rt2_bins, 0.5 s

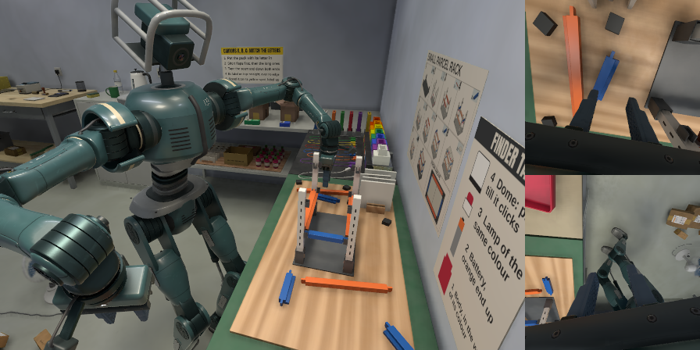R 423 -442 238, -27 23 -94, -74 -67 5, 41. L 392 391 104, 0 0 -100, 28 -96 0, 41. Base. Camera 799 -570 645, -54 72 -45, 81 59 -3

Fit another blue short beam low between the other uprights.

0 128 128 128 128 128 128 160 117 141 94 127 128 95 161 128 128 128
